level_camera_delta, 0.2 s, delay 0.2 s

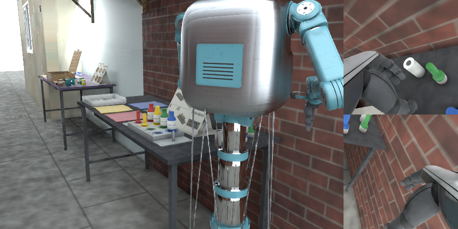R 596 352 1331, 0 100 0, 40 0 91, 96, tips 15 -12 123, 21 106 124, 4 106 125. L 382 357 1738, -1 100 0, -32 -1 -95, 48, tips 15 -16 125, 22 -78 125, 4 -78 126. Base. Camera 532, 0 22 98, 100 0 0

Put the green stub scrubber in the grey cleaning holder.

R500500500 L567520525500508499500t500500500 B500500500
